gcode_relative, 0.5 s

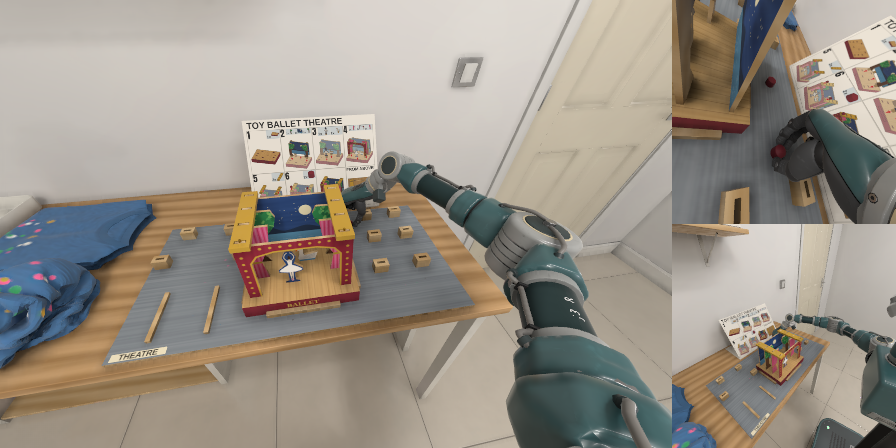R 676 -237 29, 2 3 -100, 61 79 4, 18, tips 15 30 125, 24 64 125, 6 63 125, -10 40 66, -21 39 59. Base. Head -17 40. Camera 136 -29 501, 73 -22 -64, -29 -96 0

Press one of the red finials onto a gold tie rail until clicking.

G91 G1 X0.0 Y0.0 Z0.0 A0.0 B0.0 C0.0 S0.0
M100 (thumb) 1.1 9.4 -2.8
M100 (index) 0.0 -2.4 0.0
M100 (middle) 0.0 -3.5 -1.4
M100 (ring) 0.0 0.0 -2.5
M100 (little) 0.4 0.0 -1.4
